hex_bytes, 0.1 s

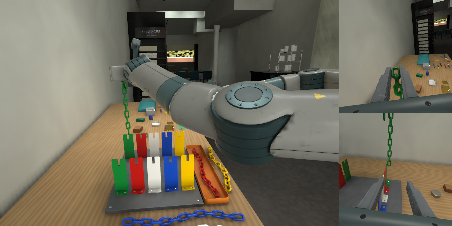R 24 242 839, -94 32 -8, -7 5 100, 56. L -187 49 769, -41 9 91, 91 0 41, 20. Camera 437, -1 27 96, 100 3 0

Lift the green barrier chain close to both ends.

8007FF8018008008008FE8087F27DC800800800E38
